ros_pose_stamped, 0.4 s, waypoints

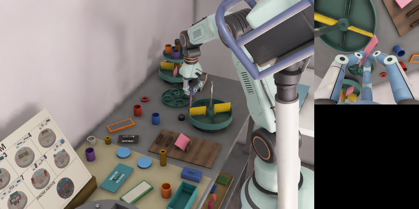R 342 -327 152, 0 1 -100, 95 31 0, 2, tips 0 -10 147, 7 5 146, -6 5 146. Base. Camera -8 947 1025, 30 -76 -58, -94 -35 -3
pose: {position: {x: 0.3420, y: -0.3268, z: 0.1517}, orientation: {x: -0.586, y: -0.810, z: -0.003, w: 0.004}}
gripper: {position: 0.0016}
thumb: {thumb_x: 0.0000, thumb_y: -0.0103, thumb_z: 0.1469}
index: {index_x: 0.0069, index_y: 0.0052, index_z: 0.1457}
middle: {middle_x: -0.0057, middle_y: 0.0049, middle_z: 0.1462}
base: {forward: 0.0000, left: 0.0000, turn_left: 0.000}

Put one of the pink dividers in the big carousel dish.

pose: {position: {x: 0.2933, y: -0.3895, z: 0.1395}, orientation: {x: -0.521, y: -0.854, z: 0.001, w: 0.000}}
gripper: {position: 0.0000}
thumb: {thumb_x: 0.0000, thumb_y: -0.0009, thumb_z: 0.1425}
index: {index_x: -0.0009, index_y: -0.0004, index_z: 0.1410}
middle: {middle_x: 0.0025, middle_y: -0.0029, middle_z: 0.1402}
